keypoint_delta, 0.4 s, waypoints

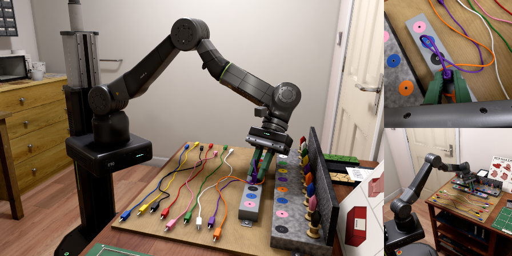R 172 349 709, -39 82 -41, -73 0 68, 17. Camera 407, 0 30 95, 100 0 0

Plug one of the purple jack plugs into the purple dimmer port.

R506474506500501499499500498
